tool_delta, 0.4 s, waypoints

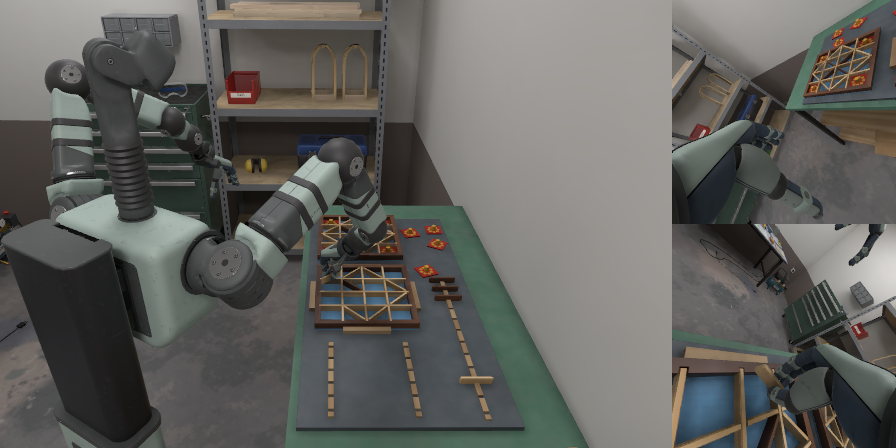R -7 767 1096, 0 100 9, -68 -7 73, 4, tips 13 31 104, 20 47 105, 5 48 105, -8 36 49. L -313 581 1256, 0 100 0, -49 0 -87, 81, tips 13 10 103, 18 -89 104, 3 -89 105, -11 -90 102. Base. Camera 834, 0 48 88, 100 -1 0

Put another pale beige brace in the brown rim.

R494492500507507495497t500503499i499498499m500499499r500499500 L500500500 B500500500
